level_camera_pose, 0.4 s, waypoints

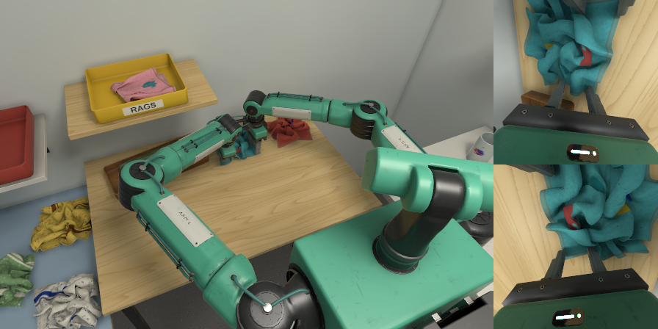R 35 901 905, 0 100 0, -43 0 90, 46. L -89 890 859, -15 92 35, 36 39 -85, 42. Base. Camera 921, 0 74 67, 100 -1 0
R509725476500600500457500590046 L478722465485592535536539415042 B500500500

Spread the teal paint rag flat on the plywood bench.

R509726477500600500457500590046 L478724465485592536536539415042
